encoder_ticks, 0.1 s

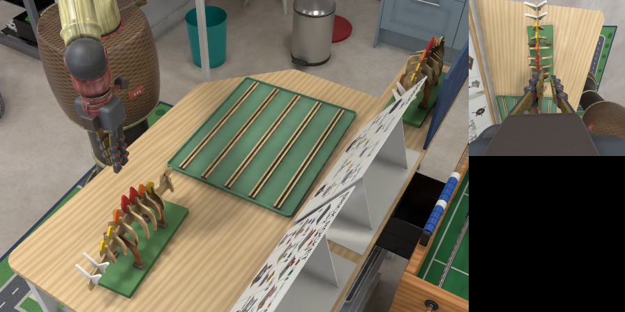R joints 29 27 23 70 1 58 40, 630 -331 299, 1 0 -100, -94 -35 -1, 16. Torso joints 294. Base. Camera 1472 -710 1171, -53 47 -71, 69 72 -3
2380,2359,2315,2847,2054,2712,2500,16,294,0,0,2048

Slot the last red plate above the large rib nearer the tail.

2381,2277,2341,2932,2055,2692,2499,56,294,0,0,2048
